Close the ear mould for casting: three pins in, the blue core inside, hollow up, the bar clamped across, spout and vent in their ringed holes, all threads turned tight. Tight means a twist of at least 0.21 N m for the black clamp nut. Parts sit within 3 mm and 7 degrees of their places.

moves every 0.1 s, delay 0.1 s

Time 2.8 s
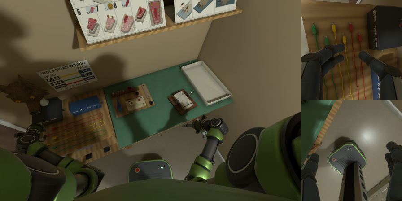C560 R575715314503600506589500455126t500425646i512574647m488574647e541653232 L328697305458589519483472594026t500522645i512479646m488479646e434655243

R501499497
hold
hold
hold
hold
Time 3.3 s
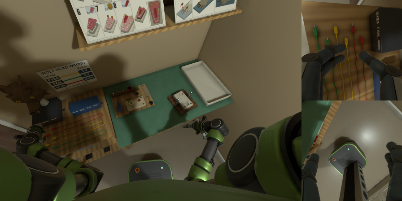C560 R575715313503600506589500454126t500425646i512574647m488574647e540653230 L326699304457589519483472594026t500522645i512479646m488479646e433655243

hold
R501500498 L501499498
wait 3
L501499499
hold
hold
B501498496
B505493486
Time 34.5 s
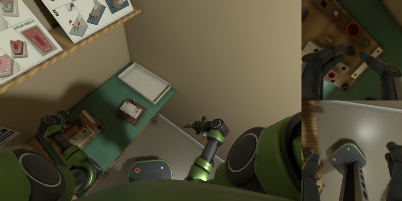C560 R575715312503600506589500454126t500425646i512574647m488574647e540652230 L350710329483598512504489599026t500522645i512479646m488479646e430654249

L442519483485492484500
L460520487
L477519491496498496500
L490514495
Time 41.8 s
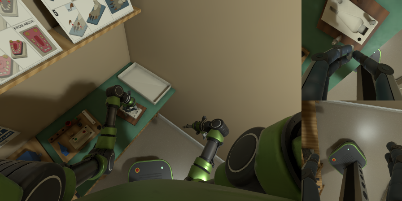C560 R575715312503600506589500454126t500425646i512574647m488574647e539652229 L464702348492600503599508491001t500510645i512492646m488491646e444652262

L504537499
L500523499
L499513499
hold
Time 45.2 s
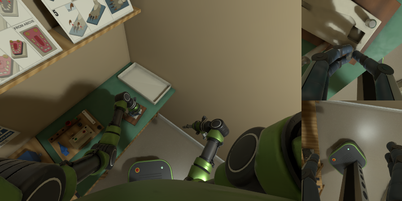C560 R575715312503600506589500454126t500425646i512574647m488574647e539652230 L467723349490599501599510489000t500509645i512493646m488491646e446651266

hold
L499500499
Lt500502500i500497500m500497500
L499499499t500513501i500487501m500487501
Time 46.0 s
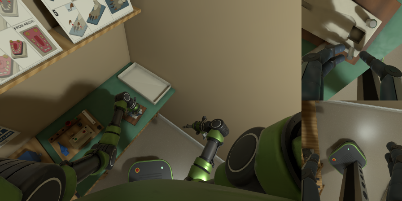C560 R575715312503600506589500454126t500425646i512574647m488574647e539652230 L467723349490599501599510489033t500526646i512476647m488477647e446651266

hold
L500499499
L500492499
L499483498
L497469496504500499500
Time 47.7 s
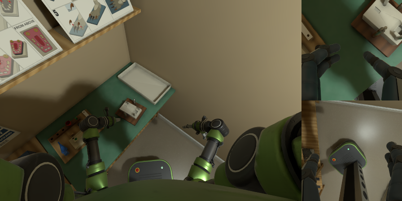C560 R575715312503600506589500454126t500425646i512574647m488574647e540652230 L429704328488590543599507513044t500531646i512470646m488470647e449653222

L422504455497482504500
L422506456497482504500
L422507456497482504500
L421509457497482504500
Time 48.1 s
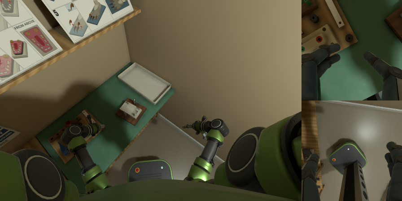C560 R575715312503600506589500454126t500425646i512574647m488574647e540652230 L405704315478590537595511531044t500531646i512470646m488470647e456653223

L422511456497482504500
L422513456497482504500
L422515456497482503500
L424518458495484500500
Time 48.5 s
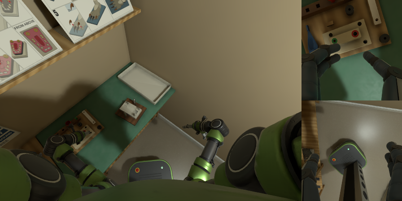C560 R575715312503600506589500454126t500425646i512574647m488574647e540652230 L381707302469590530587515547044t500531646i512470646m488470647e456654231

L427521460492486495500
L438521467486490485500
L450520475481493475500
L462517483480496469500
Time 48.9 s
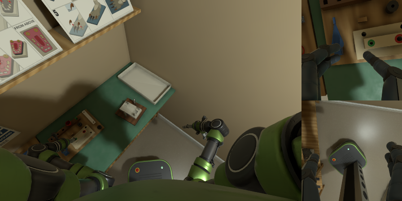C560 R575715312503600506589500454126t500425646i512574647m488574647e540652230 L358714290468593519579515559044t500531646i512470646m488470647e443655239

L471517488482498469500
L481517491487499476500
L489517494491499485500
L496513496495500492500
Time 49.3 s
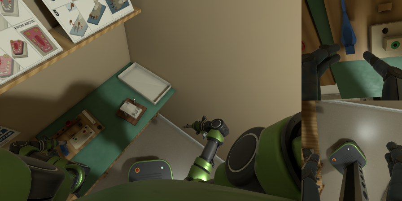C560 R575715312503600506589500454126t500425646i512574647m488574647e540652230 L349720285499600500580501560044t500531646i512470646m488470647e417651248

L499507497498500497500
hold
hold
hold
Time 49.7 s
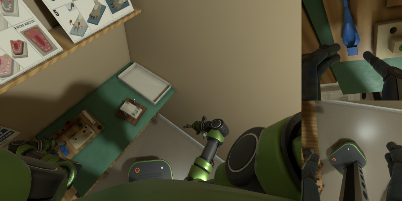C560 R575715312503600506589500454126t500425646i512574647m488574647e540652230 L348724284506600495580498560044t500531646i512470646m488470647e410649250

L501504500
L502510500
L502518500
L502522500
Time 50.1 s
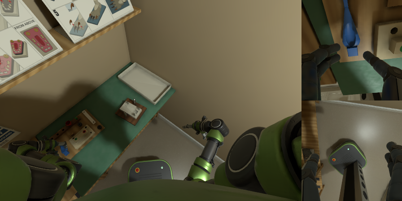C560 R575715312503600506589500454126t500425646i512574647m488574647e540652230 L348725284506600495580498560044t500531646i512470646m488470647e410649250

L502522500500499501500
L502519500
hold
L501506499
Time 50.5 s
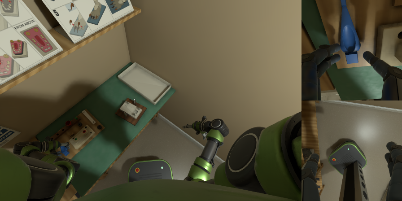C560 R575715312503600506589500454126t500425646i512574647m488574647e540652230 L348732284506600495580498561044t500531646i512470646m488470647e408648250

hold
hold
hold
hold
hold
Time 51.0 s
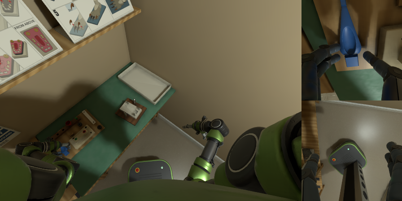C560 R575715312503600506589500454126t500425646i512574647m488574647e540652230 L348733284505600495579499561044t500531646i512470646m488470647e408648251

hold
L502498499
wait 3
Lt500490500m500509500
Lt500486500m500511500
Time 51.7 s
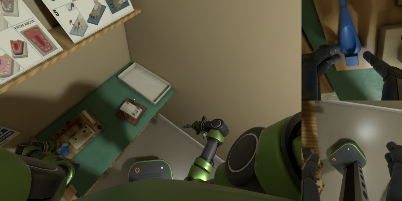C560 R575715312503600506589500454126t500425646i512574647m488574647e540652230 L348733284505600495579499561044t500531646i512470646m488470647e408648250

Lm500511500
Lm500511499
Lt500496499m500512498
Lt500495499m500512498
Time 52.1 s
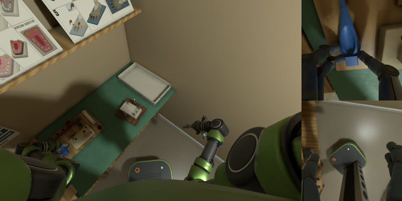C560 R575715312503600506589500454126t500425646i512574647m488574647e540652230 L348733284505600495579499561027t500519646i512470646m488481647e408648250

Lt500493498m500512497
Lt500491497m500512497
Lt500489496
Lt500487495
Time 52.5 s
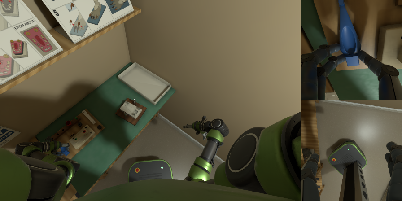C560 R575715312503600506589500454126t500425646i512574647m488574647e540652230 L348733284505600495579499561026t500519646i512470646m488483648e408648251

hold
hold
L500493499
L501484500
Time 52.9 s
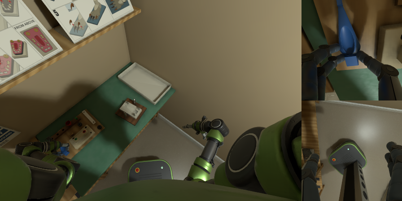C560 R575715312503600506589500454126t500425646i512574647m488574647e540652230 L348733284505600495579499561025t500517645i512470646m488481649e408648250

L505470504501500502500
L512460511503500504500
L525455523507500511500
L539455534513499518500
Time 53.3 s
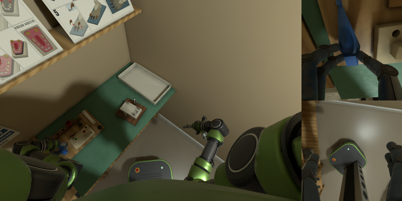C560 R575715312503600506589500454126t500425646i512574647m488574647e540652230 L349726286504600496579500561024t500516645i512470646m488480649e413649249

L552460543520499524500
L559465548526499526500
L563470549528499521500
L564474549527499515500
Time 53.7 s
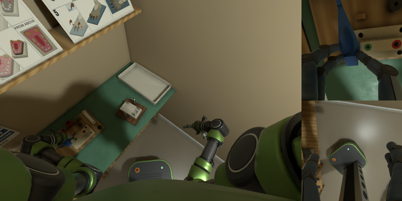C560 R575715312503600506589500454126t500425646i512574647m488574647e540652230 L361714298482598513578506562024t500516645i512470646m488480649e435655243

L565477549522499505500
L565480549517499498500
L566483549513500493500
L568486548510500490500
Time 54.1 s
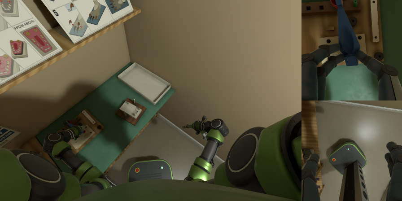C560 R575715312503600506589500454126t500425646i512574647m488574647e539652230 L380706314471589535577500564024t500516645i512470646m488480649e452654232

L570487547508501489500
L571489546507500488500
L572490544506500488500
L573492543505500488500
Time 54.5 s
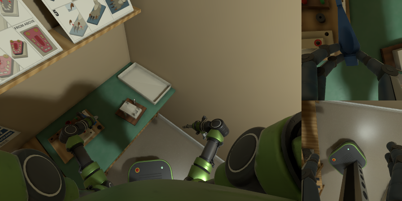C560 R575715312503600506589500454126t500425646i512574647m488574647e540652230 L402702329480588543576486563024t500516645i512470646m488480649e453654226

L574493541502500488500
L575494540498500488500
L577496539489499489500
L578498539481499490500
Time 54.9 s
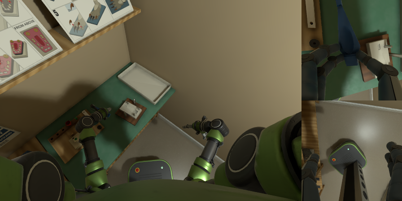C560 R575715312503600506589500454126t500425646i512574647m488574647e540652230 L424700342491589545573476563024t500516645i512470646m488480649e448654226

L579501538473498493500
L579506535469498496500
L576516530472498499500
L568527524478498500500
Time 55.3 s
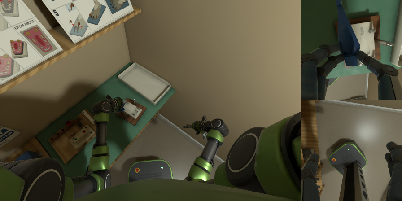C560 R575715312503600506589500454126t500425646i512574647m488574647e540652230 L448701353498598522571486569024t500516645i512470646m488480649e442655243

L548539515486499500500
L527545507
L511542501
L503534499500500500500
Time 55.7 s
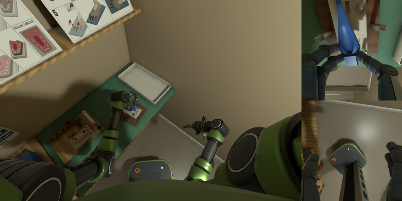C560 R574715312503600506589500454126t500425646i512574647m488574647e539652229 L465711358497600501570501572024t500516645i512470646m488480649e445653259

L500522498
hold
hold
hold
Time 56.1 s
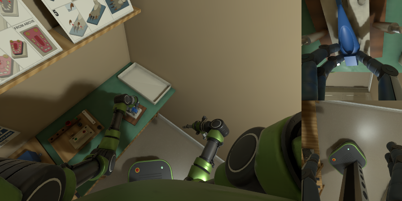C560 R575715312503600506589500454126t500425646i512574647m488574647e540652230 L466720359497600501570501572024t500516645i512470646m488480649e445653261

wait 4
L499499499
hold
hold
L499500500498501500500
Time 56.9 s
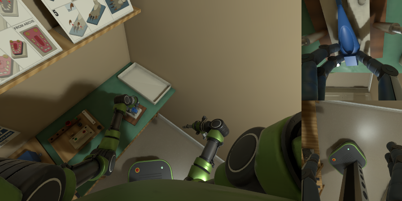C560 R575715312503600506589500454126t500425646i512574647m488574647e539652230 L466720359497600501570501572024t500516645i512470646m488480649e445653260

L499502503495503499500
L499503505492505499500
L499505504493505499500
L499505502
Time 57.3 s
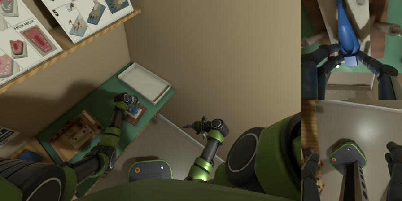C560 R575715312503600506589500454126t500425646i512574647m488574647e539652230 L466721360498600496572504569024t500516645i512470646m488480649e445652264

L499505500
L500504499
L500504499
L500504499
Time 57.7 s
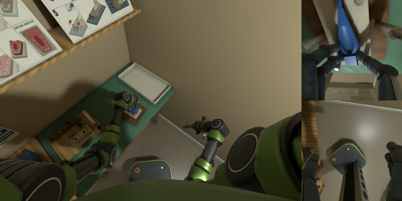C560 R575715312503600506589500454126t500425646i512574647m488574647e539652230 L466723360498600493573506568024t500516645i512470646m488480649e445651267

L500503499500499500500
L500502499500498500500
hold
L500501498
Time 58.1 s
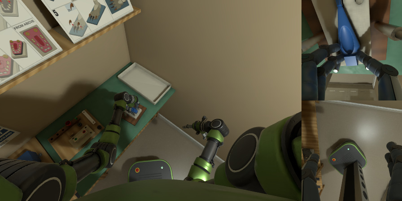C560 R575715312503600506589500454126t500425646i512574647m488574647e539652230 L466724360498600493573506569024t500516645i512470646m488480649e445651267

L500501499500501500500
L501501499500503500500
L501501499500504500500
hold
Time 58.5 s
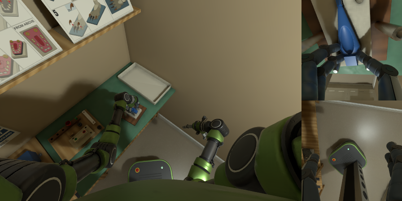C560 R575715312503600506589500454126t500425646i512574647m488574647e539652230 L466724360498600493573506568024t500516645i512470646m488480649e445651267

L500501499500500500500
L500501499
L499502499500498500500
hold
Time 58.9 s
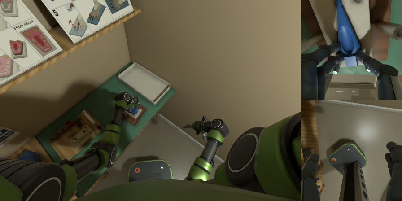C560 R575715312503600506589500454126t500425646i512574647m488574647e539652230 L466725360498600493574506567024t500516645i512470646m488480649e445651267

hold
hold
Lt500501501m500512497
Lm500505499
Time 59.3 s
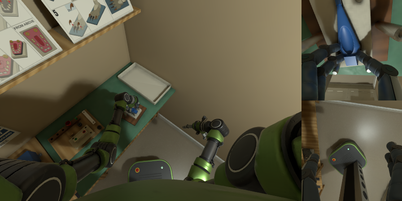C560 R575715312503600506589500454126t500425646i512574647m488574647e539652230 L466725360498600493573506568024t500516645i512470646m488480649e445651268

Lt500500499i500499500m500499500
Lt500500499i500498500m500497500
Lt500502499i500496500m500496500
L500499500t500503500i500495500m500496500
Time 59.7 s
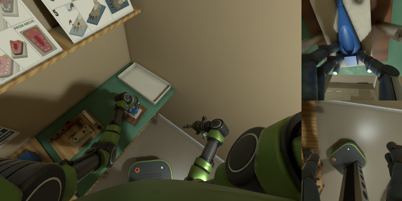C560 R575715312503600506589500454126t500425646i512574647m488574647e539652230 L466725360498600493573506568028t500518645i512469646m488478649e445651268

L500494499t500512500i500492500m500486498
L500489499i500495500m500490497
L500482498i500499500m500495498
L500478498t500503500i500503500m500500499
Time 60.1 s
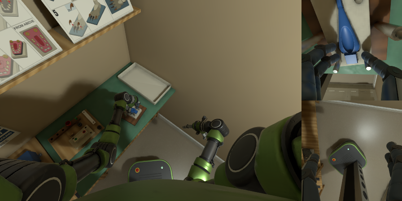C560 R575715312503600506589500454126t500425646i512574647m488574647e539652230 L466724360498600493573506568047t500529645i512462646m488468647e445651267

L500478499i500506500m500502500
L500482499i500507500
L500488499
hold
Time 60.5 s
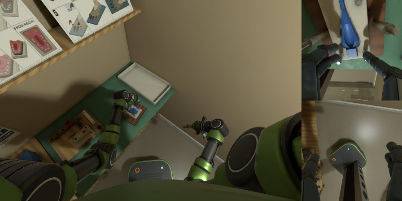C560 R575715312503600506589500454126t500425646i512574647m488574647e539652230 L466718360498600493573506568045t500530645i512468647m488470647e445651266

hold
hold
hold
L500492499t500509501i500492500m500492500
L499483499501500500500t500518501i500483500m500483500
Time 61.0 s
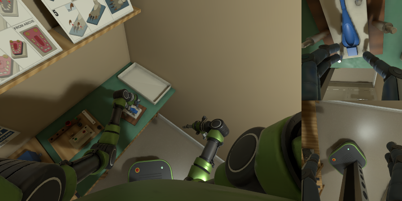C560 R575715312503600506589500454126t500425646i512574647m488574647e539652230 L466717360498600493573506568044t500531645i512469647m488470647e445651266

L495470496503500500500t500524500i500476500m500476500
L487461491506500499500t500526500i500475500m500474500
L472461482516499498500t500523500i500477500m500480500
L457466474527499497500t500515499m500485499
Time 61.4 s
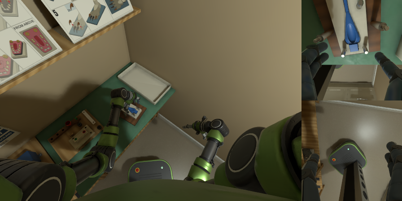C560 R575715312503600506589500454126t500425646i512574647m488574647e539652230 L464708359499600497573503568100t500559646i512442647m488442648e445652263

L445477465536498498500t500507499i500492499
L438483461540498500500
L433490459534496504500
L429494459525495507500
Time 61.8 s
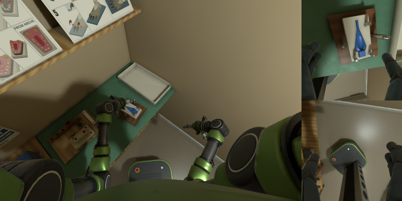C560 R575715312503600506589500454126t500425646i512574647m488574647e540652230 L448700350501595532572477565121t500570645i512431647m488432647e443655239

L427498460514494509500
L426501460505494510500
L426504460500494510500
L425506460497494510500
